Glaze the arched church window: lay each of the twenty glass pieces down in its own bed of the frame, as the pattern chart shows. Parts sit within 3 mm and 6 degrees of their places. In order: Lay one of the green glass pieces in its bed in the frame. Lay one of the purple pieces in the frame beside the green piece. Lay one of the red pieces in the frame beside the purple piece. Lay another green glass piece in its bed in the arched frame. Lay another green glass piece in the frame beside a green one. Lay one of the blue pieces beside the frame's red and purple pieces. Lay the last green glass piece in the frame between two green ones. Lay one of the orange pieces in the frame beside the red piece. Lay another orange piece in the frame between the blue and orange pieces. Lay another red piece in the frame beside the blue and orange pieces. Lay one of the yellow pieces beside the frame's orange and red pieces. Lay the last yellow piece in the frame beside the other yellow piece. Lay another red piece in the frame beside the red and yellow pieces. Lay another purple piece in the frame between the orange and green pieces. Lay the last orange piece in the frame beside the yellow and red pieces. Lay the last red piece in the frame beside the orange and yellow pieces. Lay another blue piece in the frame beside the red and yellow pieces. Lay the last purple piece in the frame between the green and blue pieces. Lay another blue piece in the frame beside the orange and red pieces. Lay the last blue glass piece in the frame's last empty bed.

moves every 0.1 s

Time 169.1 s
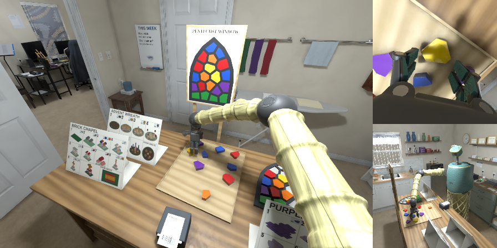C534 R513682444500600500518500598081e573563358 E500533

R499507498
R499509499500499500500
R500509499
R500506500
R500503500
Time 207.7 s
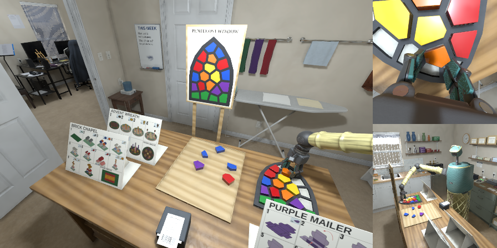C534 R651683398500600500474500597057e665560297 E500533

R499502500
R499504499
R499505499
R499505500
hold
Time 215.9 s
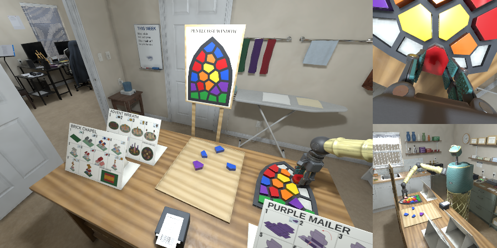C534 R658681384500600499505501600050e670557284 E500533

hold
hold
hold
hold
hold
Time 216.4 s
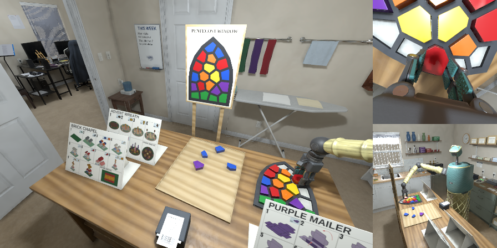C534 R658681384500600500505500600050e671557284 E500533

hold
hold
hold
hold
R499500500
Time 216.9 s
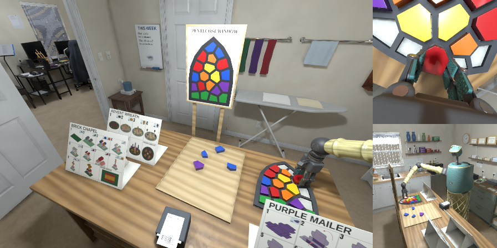C534 R659682384500600500505500600050e671558284 E500533

R499502500
R499502499
R499502499
R499502500
R499504500
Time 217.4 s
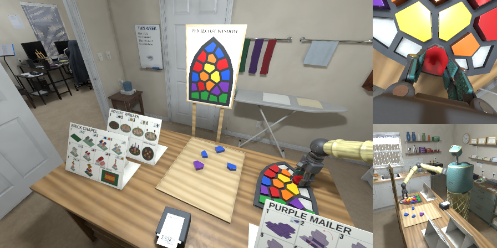C534 R659683384500600500505500600050e671558285 E500533

R499507500
R501506500
R501502500
hold
hold
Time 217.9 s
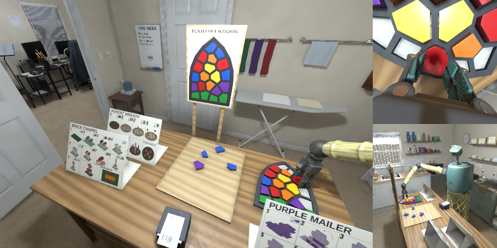C534 R659685385500600500505500600050e671559286 E500533

R500502499500500500510
R500502499500500500506
hold
hold
R499495500
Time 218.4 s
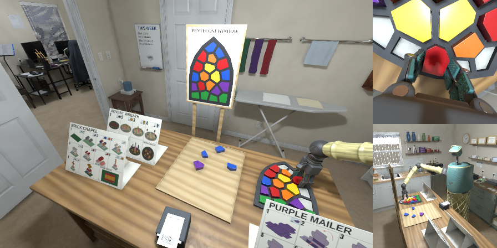C534 R659686384500600500505501600056e671559286 E500533

R499490500
R497485501e502497494
R493479503500501500500e501494495
R483478509500505500522e496490504
R471482517500511500500e489486516
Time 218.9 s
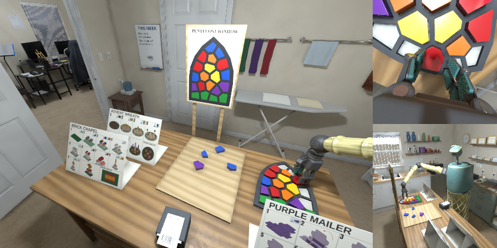C534 R656678386500600500508500600059e671556285 E500533

R460486524500517499500e481484530
R453489528500521499500e476483536
R449493529500524500500e472485539
R448496529500527500500e469488541
R448498529500529500500e467489540
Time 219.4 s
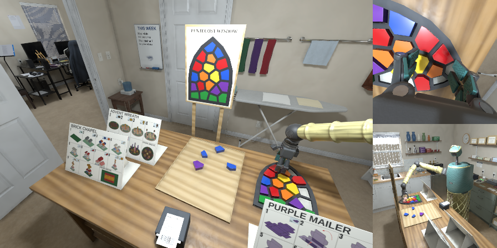C534 R630673401501600500548500588078e655547305 E500533

R450499529500531501500e465491540
R451500530500532501500e463492538
R452501530501533500500e460493537
R451499530501533500500e458494536
R449498530500532500500e456495534
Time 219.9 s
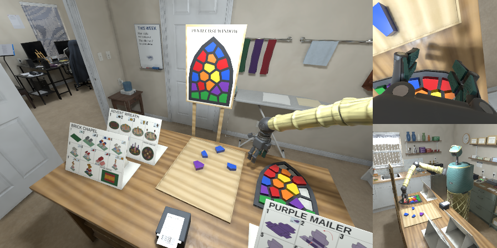C534 R603673417500600500590500543078e634542326 E500533

R449498529500531500500e455498533
R449499529501530500500
R451500530501527500500
R451501530500524500500
R453503528500521500500e458510523
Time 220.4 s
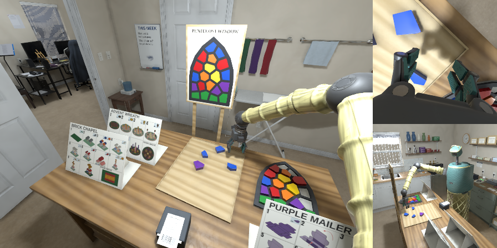C534 R575674434500600499600500490078e608543343 E500533

R457505525501517500500e464513520
R465508521501512500500
R473510516
R482511511501501500500
R491512505
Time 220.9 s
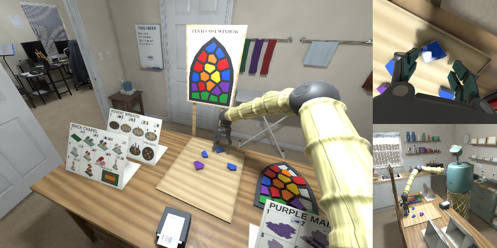C534 R557679444500600499596499472078e592551352 E500533

R498510501
R500507499
R500503500
hold
R499500500
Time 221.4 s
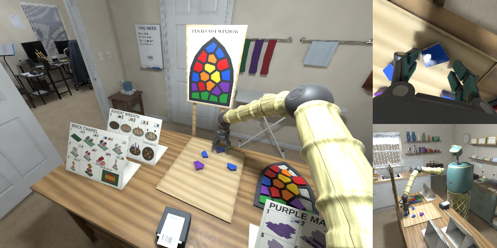C534 R557682445500600500596500472078e591553352 E500533

hold
hold
hold
R499502500
R498505500
R498508500
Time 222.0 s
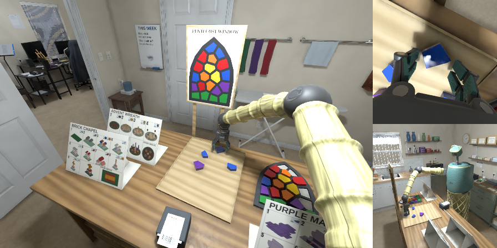C534 R556684445500600500596500472078e590554353 E500533

R499509500
R500507500
R500503500
hold
R499500499500501500479
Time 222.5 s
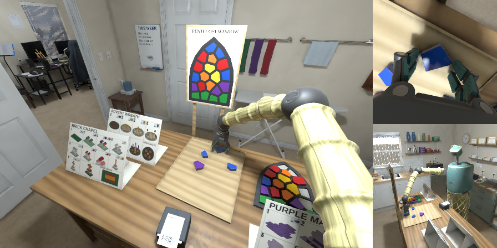C534 R556686445500600500596500472077e589556354 E500533

hold
hold
hold
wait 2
R500495500
R500488499
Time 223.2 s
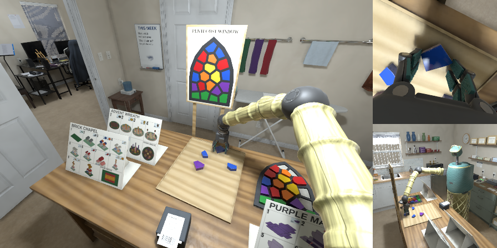C534 R556685445500600500596500471069e589555353 E500533

R501479499e507488495
R504472497500499500500
R515472488500497500500
R528478476500494500500
R540484468499492501500
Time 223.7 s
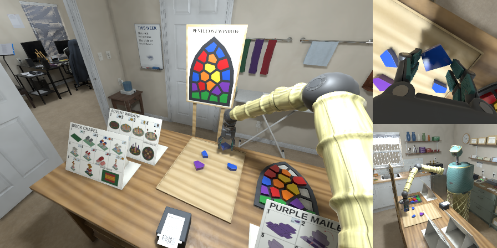C534 R565672438500600501597500477069e598544347 E500533

R545489465499490501500e545481474
R547494463499488500500e546486472
R547496463499487500500e544488471
R546498463500486500500e543491470
R547499462500486500500e543493468
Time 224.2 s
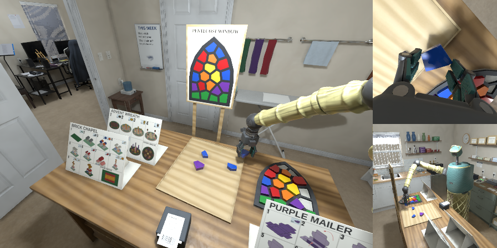C534 R592670418499600501600501502069e623535332 E500533

R547500462499486499500e542496466
R547500463499485499500
R547500463499484500500
R547499463500484500500
R546499463500485500500e539504458
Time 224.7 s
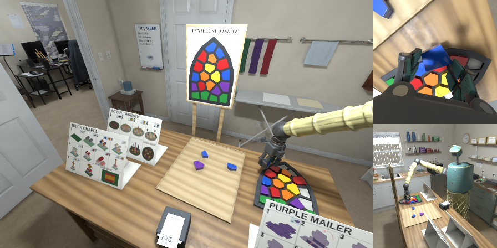C534 R618670398500600501595500530069e645534312 E500533

R546500463499486500500e539508456
R547501463499487499500e536509455
R547501463500487499500
R546502463500488500500
R545503464499490500500
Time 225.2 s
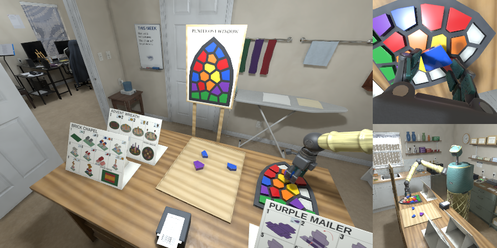C534 R644671378499600500585500553069e665539286 E500533

R542507467499492499500e524516459
R536510472500495499500
R526514480
R516516488
R507515495499500499500
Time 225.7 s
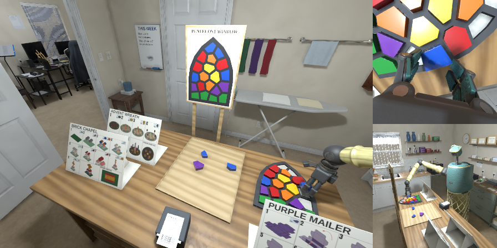C534 R659679366499600500582500558069e673547271 E500533

R501511498
R498506500e501506502
R497503500
hold
R497499500
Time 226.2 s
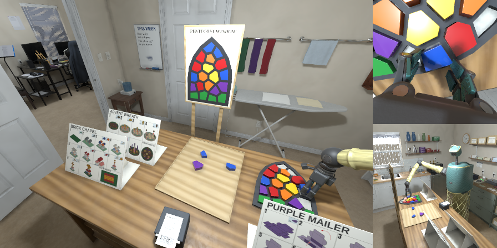C534 R658682366500600500581500558069e671548273 E500533

hold
hold
hold
hold
hold
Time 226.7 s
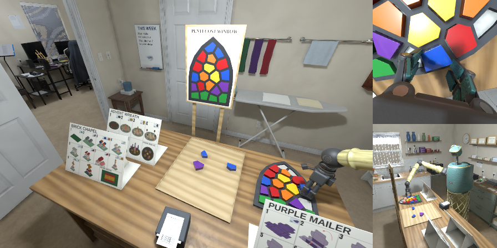C534 R659682366500600500581500558069e673548273 E500533

hold
hold
hold
R502501500
R501500500
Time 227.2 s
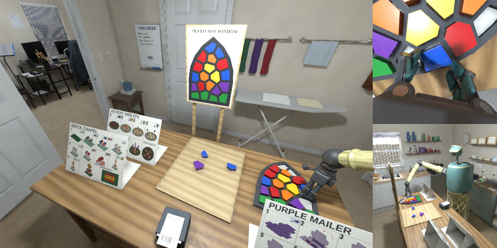C534 R660682366500600500582500558069e674549272 E500533

hold
hold
hold
hold
hold
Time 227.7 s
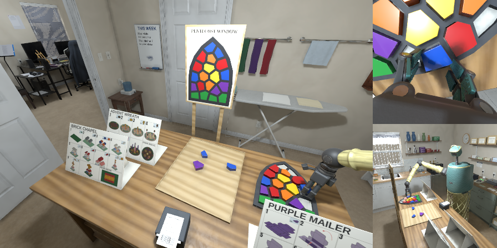C534 R659682366500600500581500558069e673549273 E500533

hold
hold
R499501499
R499502499
R499502499
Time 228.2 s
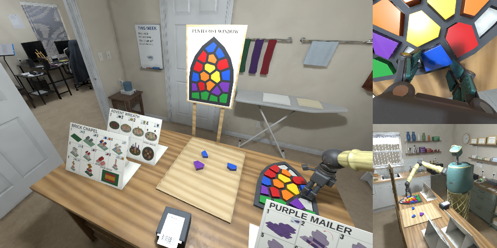C534 R660683366500600500582500558069e674549273 E500533

R500502499
R500503500
R499504500
R499506499
R499505500
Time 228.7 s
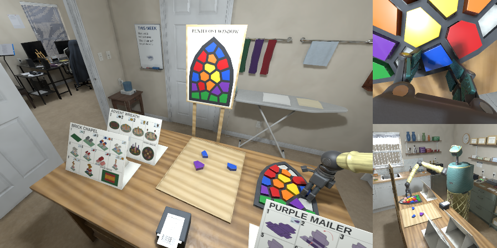C534 R660685366500600500582500558069e674550274 E500533

hold
hold
R500501500500500500510
R500501500500500500506
hold
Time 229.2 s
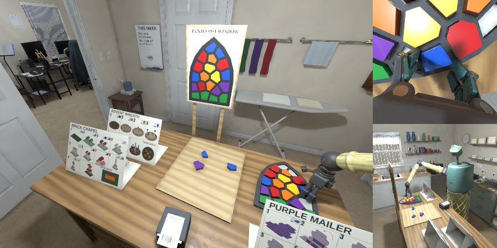C534 R660686366500600500581500558075e674550274 E500533

hold
hold
R498494499
R497488500
R494481502e501494492
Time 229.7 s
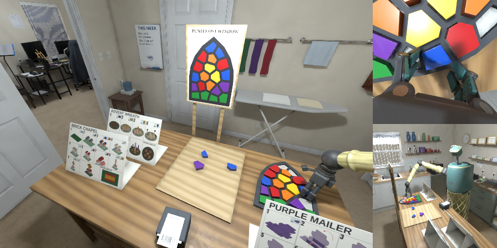C534 R659682366500600500581500558075e674549273 E500533

R488478504500501500506
R474481508500504500500
R460485513500506500500e486482522
R450489516499508500500e481481531
R443492517499511500500e476480537
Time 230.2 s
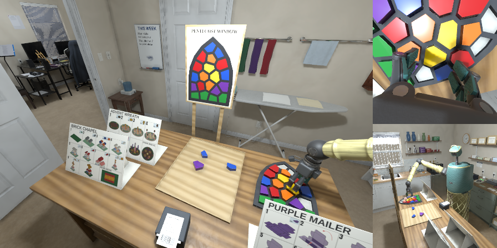C534 R639675372500600500587500549081e667541281 E500533

R441495518500512500500e473483540
R441497518500513500500e472487540
R442498519500514500500
R444499518500514501500
R446500519501515501500e465489537
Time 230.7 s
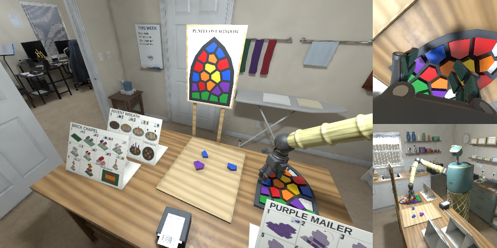C534 R609674382501600499597499524081e650531304 E500533

R445500519501515501500e463492537
R443499519500515501500e460492536
R442498519500516501500e458493535
R442499519500516500500e456494533
R444499518500515500500e455495531
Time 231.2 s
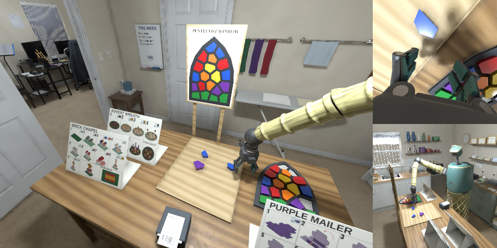C534 R576674392501600499600499494081e626526325 E500533

R444500518501515501500e455497529
R444499519501515501500e455498526
R443499519500513500500e453500525
R443499520500512500500e453502523
R443500519501512500500e454504521
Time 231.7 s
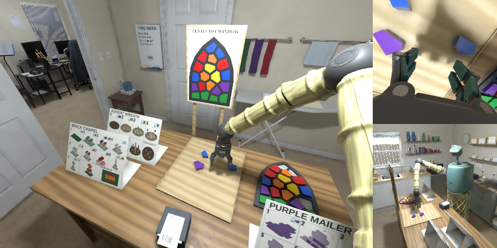C534 R545674403501600499595499468081e599526339 E500533

R445502518501511500500
R449504517500509501500
R455507515500507501500
R465509512e472513512
R474511508501501500500e481513509
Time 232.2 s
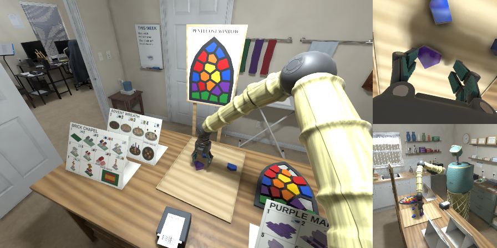C534 R520677410500600499590499456081e578531348 E500533

R485511505e488511507
R495512502
R499508501
R500505500
R500502500
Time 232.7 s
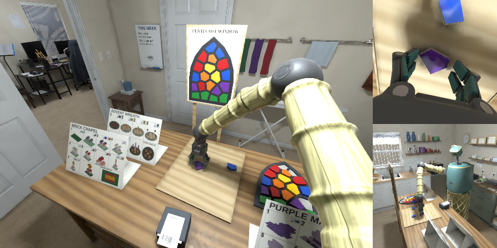C534 R517682411500600500590500456081e573536351 E500533

R500501499
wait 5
R499499500
hold
hold
R499500500
hold
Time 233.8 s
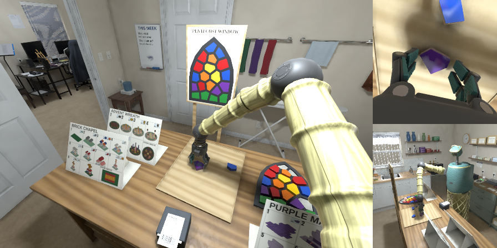C534 R517682411500600500590500456081e573536351 E500533

hold
R499502500
R498504500
R499505500
R499506500
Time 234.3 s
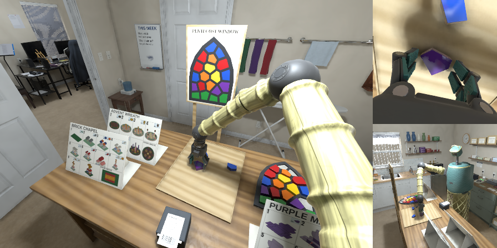C534 R517684411500600500590500456081e572537351 E500533

R500504500
R500502500
hold
R500500499500500500479
hold
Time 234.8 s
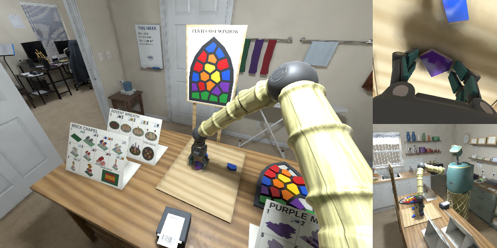C534 R517685411500600500590500456078e572538352 E500533

hold
R499500500
hold
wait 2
R500495500
R500488500
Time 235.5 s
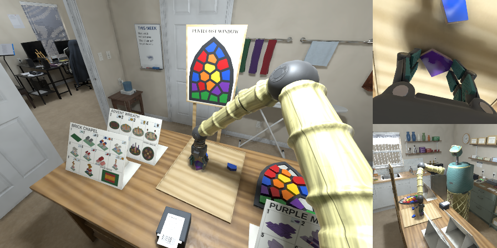C534 R517684411500600500590500456072e572537351 E500533

R501479499
R505472497500499500500e513483491
R519474491500493500500
R535478484500486500500
R547485478499481500500e549486480
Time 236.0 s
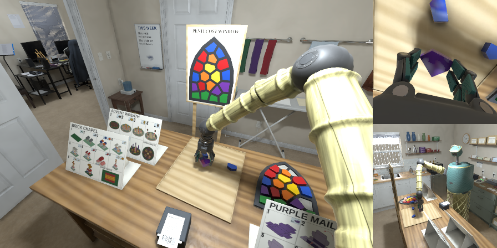C534 R528671407500600501595500470072e582527345 E500533

R553489475499477500500e556492478
R555494474499473500500e558495476
R555497475500471500500e557499475
R555499475500469500500e556503473
R555500474499467499500e556506470
